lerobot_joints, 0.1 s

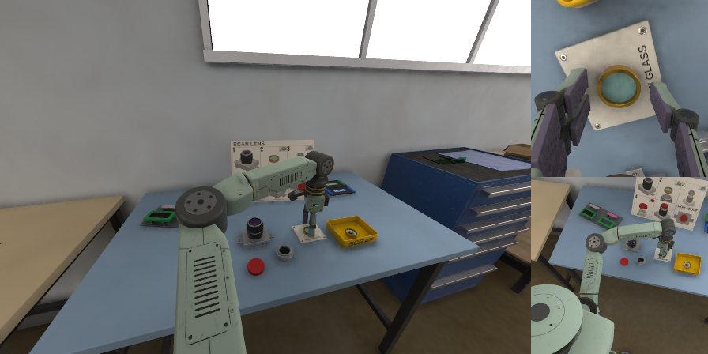R joints -19 109 88 84 72 94 -144, 734 -238 36, 0 0 -100, -98 21 0, 57. Torso joints 573. Base. Camera 247 -12 475, 90 -11 -42, -13 -99 0
{"j1.pos": -19.0, "j2.pos": 108.6, "j3.pos": 87.8, "j4.pos": 84.5, "j5.pos": 71.7, "j6.pos": 93.7, "j7.pos": -144.5, "grip.pos": 48, "t1.pos": 572.6, "forward.pos": 0.0, "left.pos": 0.0, "turn_left.pos": 0.0}

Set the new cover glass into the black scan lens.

{"j1.pos": -19.0, "j2.pos": 108.2, "j3.pos": 88.2, "j4.pos": 84.6, "j5.pos": 72.1, "j6.pos": 93.2, "j7.pos": -144.5, "grip.pos": 48, "t1.pos": 572.7, "forward.pos": 0.0, "left.pos": 0.0, "turn_left.pos": 0.0}
